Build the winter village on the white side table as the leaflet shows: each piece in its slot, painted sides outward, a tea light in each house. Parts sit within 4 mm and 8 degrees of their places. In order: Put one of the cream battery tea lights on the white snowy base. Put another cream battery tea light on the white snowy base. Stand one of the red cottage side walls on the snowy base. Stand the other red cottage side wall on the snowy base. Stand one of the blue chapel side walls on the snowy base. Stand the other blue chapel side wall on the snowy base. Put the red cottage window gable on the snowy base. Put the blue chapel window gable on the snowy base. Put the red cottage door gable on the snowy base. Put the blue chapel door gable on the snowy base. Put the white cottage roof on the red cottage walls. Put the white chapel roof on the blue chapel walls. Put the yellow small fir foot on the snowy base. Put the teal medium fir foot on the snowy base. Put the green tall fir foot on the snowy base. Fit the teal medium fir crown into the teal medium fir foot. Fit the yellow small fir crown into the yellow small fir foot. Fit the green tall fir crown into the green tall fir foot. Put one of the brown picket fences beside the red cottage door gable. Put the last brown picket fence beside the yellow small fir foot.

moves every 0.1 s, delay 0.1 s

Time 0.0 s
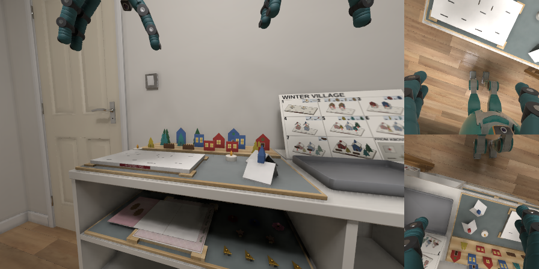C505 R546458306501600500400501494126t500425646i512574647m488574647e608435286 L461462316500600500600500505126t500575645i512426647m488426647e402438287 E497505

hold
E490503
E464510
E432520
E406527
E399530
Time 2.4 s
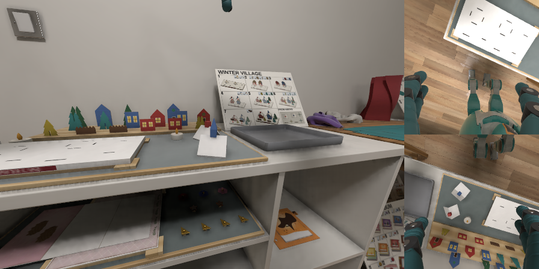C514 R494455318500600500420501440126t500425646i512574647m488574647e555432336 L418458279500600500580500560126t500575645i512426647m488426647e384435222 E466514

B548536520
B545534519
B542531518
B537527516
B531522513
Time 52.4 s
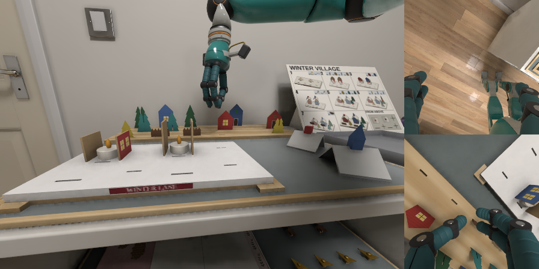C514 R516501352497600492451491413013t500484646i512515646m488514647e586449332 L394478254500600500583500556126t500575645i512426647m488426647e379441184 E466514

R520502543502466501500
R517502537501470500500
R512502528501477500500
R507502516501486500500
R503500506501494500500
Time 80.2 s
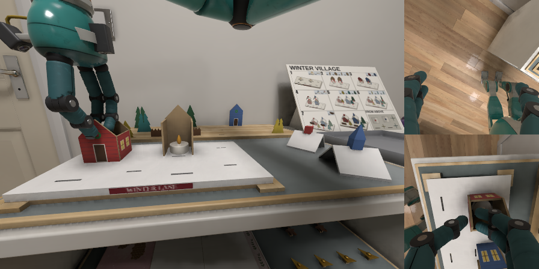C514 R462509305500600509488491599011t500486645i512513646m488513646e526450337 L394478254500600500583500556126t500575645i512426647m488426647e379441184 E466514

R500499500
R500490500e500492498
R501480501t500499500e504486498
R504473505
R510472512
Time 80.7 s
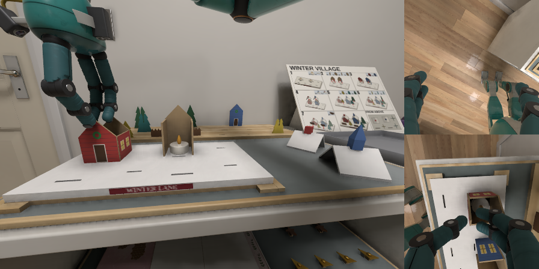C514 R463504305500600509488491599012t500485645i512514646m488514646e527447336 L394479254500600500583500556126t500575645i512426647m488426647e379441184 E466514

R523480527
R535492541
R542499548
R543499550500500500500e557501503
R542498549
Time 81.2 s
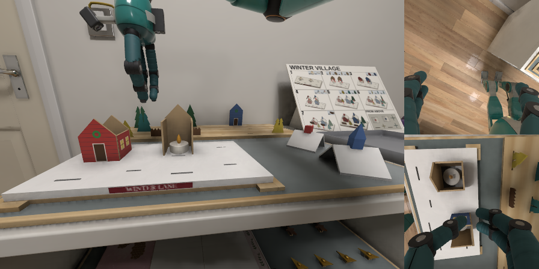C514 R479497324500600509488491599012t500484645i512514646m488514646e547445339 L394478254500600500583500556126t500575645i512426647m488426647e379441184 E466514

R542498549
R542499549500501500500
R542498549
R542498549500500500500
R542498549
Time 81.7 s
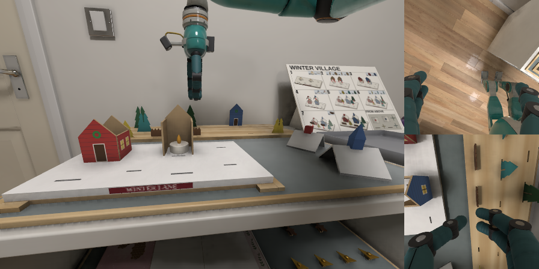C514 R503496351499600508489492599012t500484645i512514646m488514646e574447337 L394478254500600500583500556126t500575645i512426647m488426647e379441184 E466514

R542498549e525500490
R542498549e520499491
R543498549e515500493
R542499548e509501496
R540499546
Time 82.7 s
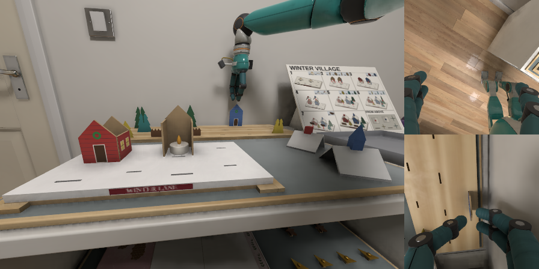C514 R540497393499600507489493599012t500484645i512514646m488514646e587450332 L394479254500600500583500556126t500575645i512426647m488426647e379441184 E466514

hold
hold
R499509499
R499517499
R500521499499501500500
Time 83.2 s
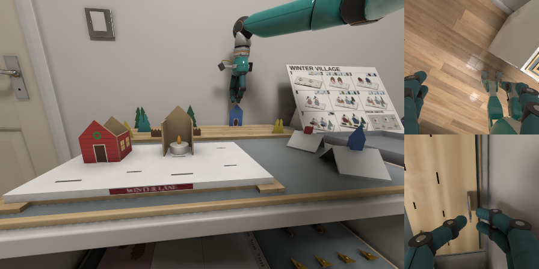C514 R540500393499600508488492599012t500484645i512514646m488514646e587450332 L394479254500600500583500556126t500575645i512426647m488426647e379441184 E466514

R500518500
R500511500500500500500
R500504500
hold
hold
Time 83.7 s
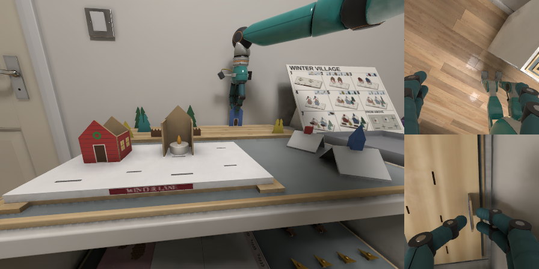C514 R540506393499600507489493599012t500484645i512514646m488514646e588452332 L394478254500600500583500556126t500575645i512426647m488426647e379441184 E466514

Rt500503500i500497500m500496500
Ri500496500m500495500
Rt500503500i500496500
Rt500504501i500496500m500495500
Ri500496500m500495500
Rt500504500i500496500m500495500
R500498500t500505500i500495500
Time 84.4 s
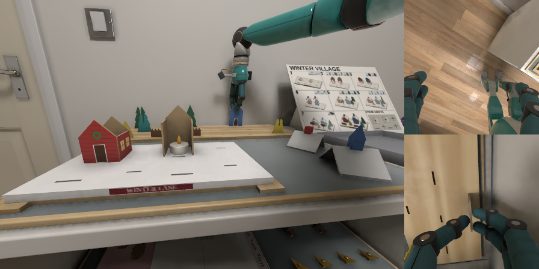C514 R540506393499600507489493599002t500489646i512509646m488508647e588452332 L394478254500600500583500556126t500575645i512426647m488426647e379441184 E466514

R500490500t500506498i500497499m500496498
R499482498t500517491i500489494m500487493
R494477489t500526484i500481489m500479488
R487476477t500528481i500478487m500477487
R479479462t500527482i500478488e507489493
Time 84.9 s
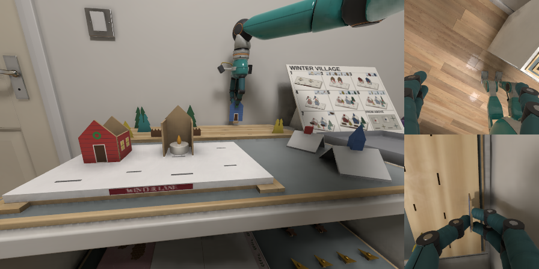C514 R539499391499600507489493599000t500492645i512507646m488506646e588451332 L394479254500600500583500556126t500575645i512426647m488426647e379441184 E466514

R472484450t500527483
R470486444m500477487
R469487444
R469487444
R469487444
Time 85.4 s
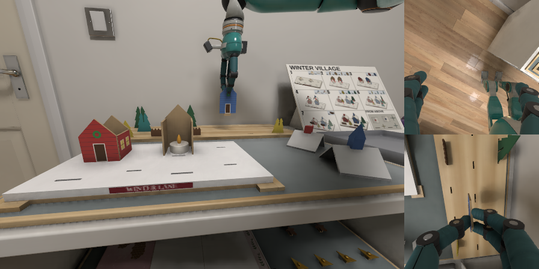C514 R525490366500600509489491599000t500493645i512507646m488506646e590446329 L394478254500600500583500556126t500575645i512426647m488426647e379441184 E466514

R469486443e484491506
R468486443498500501500e478489507
R468487444
R469487444
R469487444
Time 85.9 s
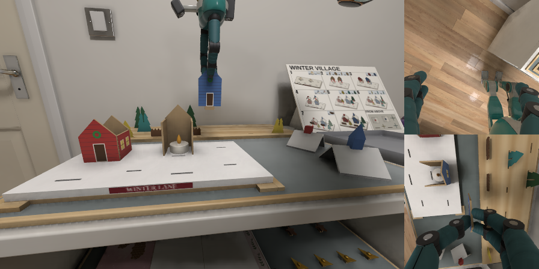C514 R508483335499600508489492599000t500493645i512507646m488506646e580441333 L394478254500600500583500556126t500575645i512426647m488426647e379441184 E466514

R471490446
R477504457
R484519471e476498503
R492527486
R498528495
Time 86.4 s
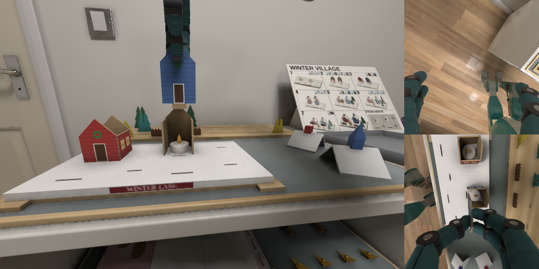C514 R494483311499600508489492599000t500493645i512507646m488506646e561437336 L394478254500600500583500556126t500575645i512426647m488426647e379441184 E466514

R500529499
R500528500
R500524500
R500520500
R500512500
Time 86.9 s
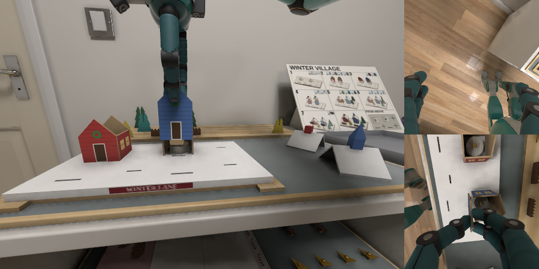C514 R493497309499600508489492599000t500493645i512507646m488506646e560443338 L394478254500600500583500556126t500575645i512426647m488426647e379441184 E466514

hold
hold
hold
R500500503501498500500
R500501504501497499500
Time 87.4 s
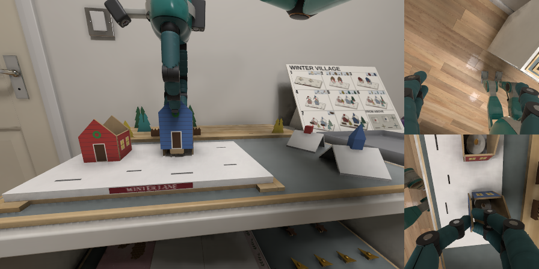C514 R493500309499600508489492599000t500493645i512507646m488506646e560444339 L394478254500600500583500556126t500575645i512426647m488426647e379441184 E466514

R500501504501498499500
R500501503501498500500
R501503501
R501506500
R500506500
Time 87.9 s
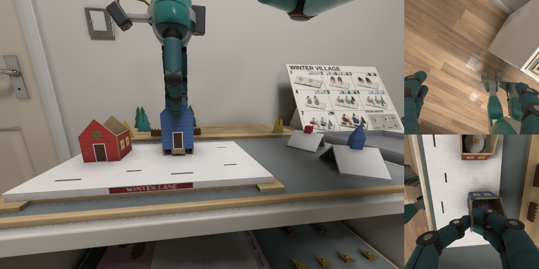C514 R494502311499600509485491598000t500493645i512507646m488506646e560445339 L394478254500600500583500556126t500575645i512426647m488426647e379441184 E466514

R500505500
R500505500
R500505501
R500504501
hold
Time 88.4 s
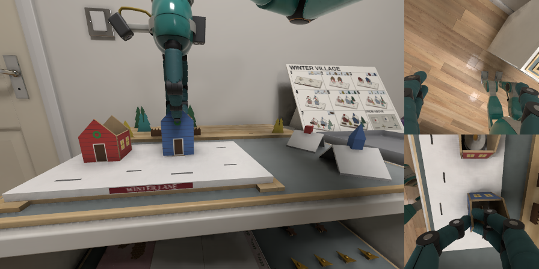C514 R494504311499600509485491598000t500493645i512507646m488506646e560446339 L394478254500600500583500556126t500575645i512426647m488426647e379441184 E466514

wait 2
Rt500526484m500476487
Rt500514493i500488495m500487494
Rt500501500i500499500m500499500
Rt500499500i500501500m500501500
Rt500498500i500503500m500503500
Rt500497499i500504499m500504499
Rt500495500i500505500m500507500
Rt500494500
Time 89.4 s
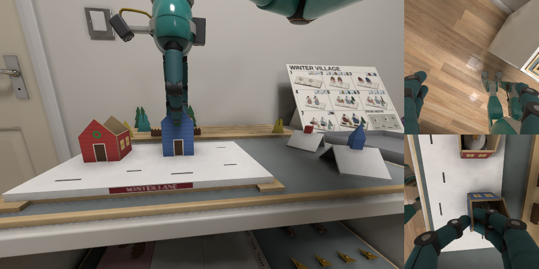C514 R494505311499600509485491598002t500490645i512510646m488509646e560447339 L394478254500600500583500556126t500575645i512426647m488426647e379441184 E466514

Rt500496500m500504500
Rt500498500
Ri500501500
R500494500
R500483500
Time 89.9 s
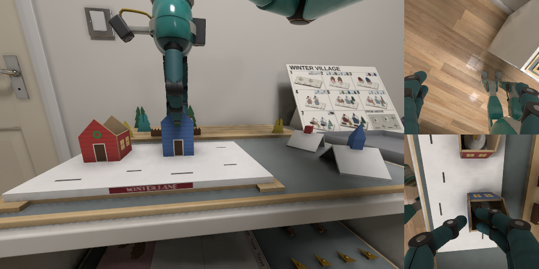C514 R494505311499600509485491598012t500484645i512514646m488514646e560447339 L394478254500600500583500556126t500575645i512426647m488426647e379441184 E466514

R504476502500499500500e507486495
R513474504499498499500
R530482509498495499500
R549497516496491500500
R561508520495489499500
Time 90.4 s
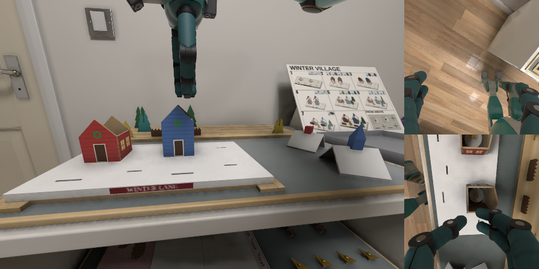C514 R503494314499600507479493598013t500484645i512514646m488514646e578443334 L394478254500600500583500556126t500575645i512426647m488426647e379441184 E466514

R565510521496489498500
R565510521496489498500
R565510520496488498500
R565510521496488498500
R565510521496488498500e537499450
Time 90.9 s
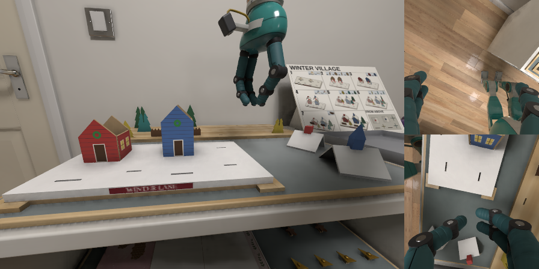C514 R535499323501600499461502592013t500484645i512514646m488514646e608444315 L394478254500600500583500556126t500575645i512426647m488426647e379441184 E466514

R564510520497488497500e528501456
R561510519497489497500e520500463
R548512515497491497500e512499475
R527516509499494498500
R511515505
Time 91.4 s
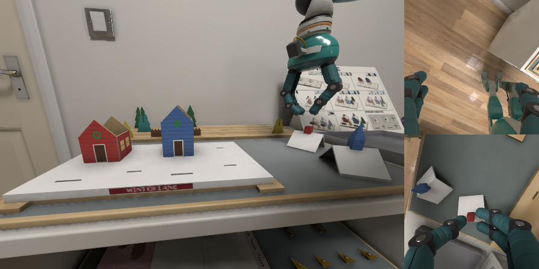C514 R567505333505600491444510582013t500484645i512514646m488514646e622444292 L394478254500600500583500556126t500575645i512426647m488426647e379441184 E466514

R504507501500499499500
hold
R499500500
hold
Rt500491500i500510500m500509500
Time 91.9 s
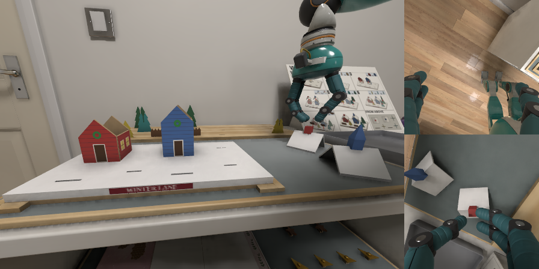C514 R570509334506599491442511581013t500484645i512514646m488514646e623443291 L394478254500600500583500556126t500575645i512426647m488426647e379441184 E466514

Rt500482500i500518500m500518500
Rt500475500i500525500m500525500
Rt500476500i500525500m500525500
hold
hold
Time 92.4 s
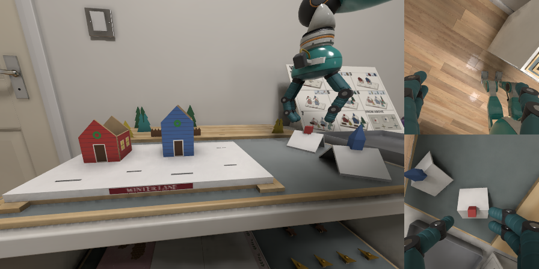C514 R570509334506599491442511581058t500461645i512536647m488537647e623443291 L394478254500600500583500556126t500575645i512426647m488426647e379441184 E466514

hold
hold
R500503500
R499508498
R498514498
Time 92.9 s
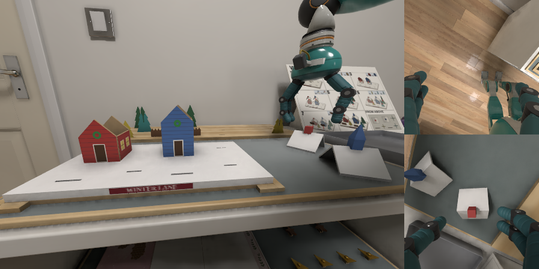C514 R570510334506599491442511581075t500453645i512546646m488546646e623443291 L394478254500600500583500556126t500575645i512426647m488426647e379441184 E466514

R499518499
R500519500
R500517500
R500512500
hold
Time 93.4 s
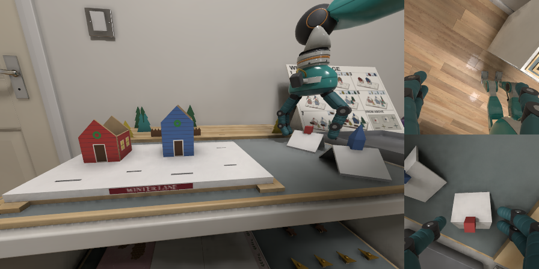C514 R570519333506599491442511581075t500453645i512546646m488546646e622443293 L394478254500600500583500556126t500575645i512426647m488426647e379441184 E466514

R500501500
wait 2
Rt500506500i500495500m500495500
hold
Ri500495500m500495500
Rt500505500i500495500m500495500
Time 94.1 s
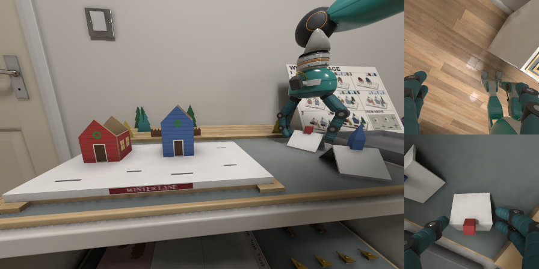C514 R570520333506599491442511581067t500458645i512542646m488542646e622443293 L394478254500600500583500556126t500575645i512426647m488426647e379441184 E466514

Rt500505500i500495500m500495500
Rt500505500i500495500m500495500
Rt500505500i500495500m500495500
Rt500499500i500499500m500499500
R500494500t500504500i500497500m500497500
